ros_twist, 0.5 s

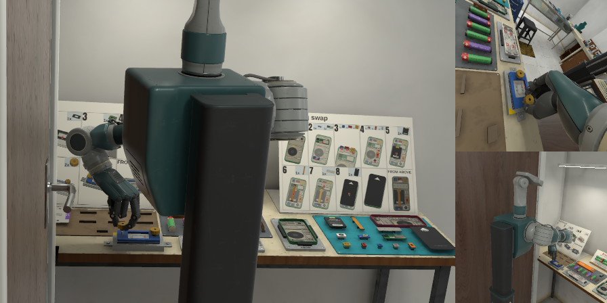R 509 -2 56, -4 -2 -100, -76 -65 4, 17, tips 14 29 125, 24 60 126, 6 62 125, -10 43 56, -22 42 51. Base. Camera -1098 444 768, 88 -39 -29, -38 -92 9

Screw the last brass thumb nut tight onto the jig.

twist: {linear: {x: 0.004, y: 0.000, z: -0.013}, angular: {x: 0.00, y: 0.00, z: 0.00}}
gripper: {position: 0.002}
thumb: {thumb_x: 0.000, thumb_y: 0.000, thumb_z: 0.000}
index: {index_x: 0.000, index_y: 0.000, index_z: 0.000}
middle: {middle_x: 0.000, middle_y: 0.000, middle_z: 0.000}
ring: {ring_x: 0.000, ring_y: 0.000, ring_z: 0.000}
little: {little_x: 0.000, little_y: 0.000, little_z: 0.000}
cmd_vel: {linear: {x: 0.000, y: 0.000}, angular: {z: 0.000}}
